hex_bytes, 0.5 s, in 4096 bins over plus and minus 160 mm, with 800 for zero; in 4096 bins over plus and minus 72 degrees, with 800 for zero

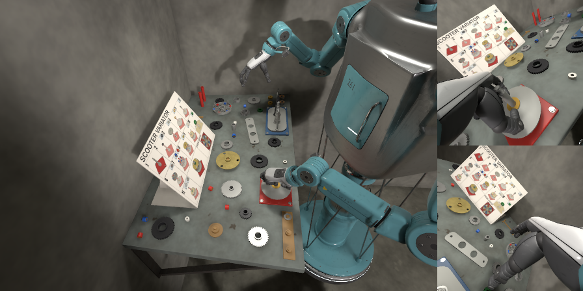R 110 520 947, 0 100 0, -100 0 -4, 96, tips 15 -12 123, 21 106 124, 4 106 125. L 130 711 508, 6 98 19, 91 3 -41, 21, tips 17 -21 107, 17 -71 108, 6 -45 63. Base. Camera 757, -8 69 72, 99 12 0

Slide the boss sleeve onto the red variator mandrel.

8008008008008008000008008008008008008008008008008AB7EA4C8800800800BA680080C8007FF7FC7F480080685C800800800
